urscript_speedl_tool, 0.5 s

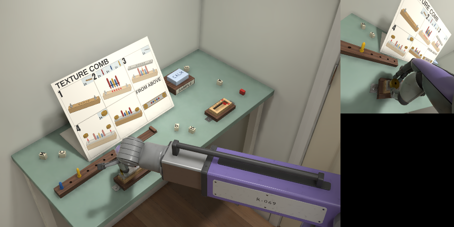R -147 970 783, 0 100 -1, -26 1 97, 21, tips 14 30 121, 23 66 123, 6 65 122, -8 28 67, -17 30 58. Base. Camera 1030, 0 68 74, 100 0 0

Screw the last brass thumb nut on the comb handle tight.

speedl(in_tool([-0.001, 0.000, 0.000, 0.00, 0.00, 0.63]), a=5)
rq_move(237)
set_thumb([0.004, 0.000, 0.001])
set_index([0.000, 0.000, 0.000])
set_middle([0.000, 0.000, 0.000])
set_ring([0.000, 0.004, -0.006])
set_little([-0.001, 0.001, -0.002])
set_base([0.000, 0.000, 0.000])
